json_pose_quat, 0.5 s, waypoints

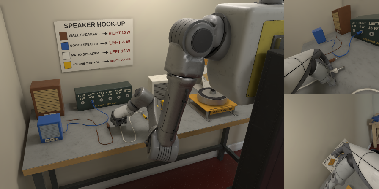R 552 -313 461, 68 54 -50, 56 -82 -12, 104, tips 9 -10 133, 25 112 135, 7 113 135, -11 113 131. L 496 367 19, 31 -2 -95, -6 -100 0, 0, tips 18 -40 123, 19 -61 124, 7 -47 73, -11 -44 65. Base. Camera -482 576 675, 85 -29 -43, -32 -95 1
{"right": {"position": [0.552, -0.313, 0.461], "rotation": [0.196, -0.836, -0.228, -0.460], "gripper": 0.104, "thumb": [0.009, -0.010, 0.133], "index": [0.025, 0.112, 0.135], "middle": [0.007, 0.113, 0.135], "ring": [-0.011, 0.113, 0.131]}, "left": {"position": [0.496, 0.367, 0.019], "rotation": [0.005, 0.987, -0.030, 0.157], "gripper": 0.000, "thumb": [0.018, -0.040, 0.123], "index": [0.019, -0.061, 0.124], "middle": [0.007, -0.047, 0.073], "ring": [-0.011, -0.044, 0.065]}, "base": [0.000, 0.000, 0.000]}

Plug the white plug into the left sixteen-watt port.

{"right": {"position": [0.552, -0.313, 0.460]}, "left": {"position": [0.571, 0.396, 0.058], "rotation": [0.000, 0.987, -0.004, 0.159], "thumb": [0.020, -0.055, 0.116], "index": [0.022, -0.047, 0.117], "middle": [0.007, -0.048, 0.068], "ring": [-0.011, -0.046, 0.060]}}
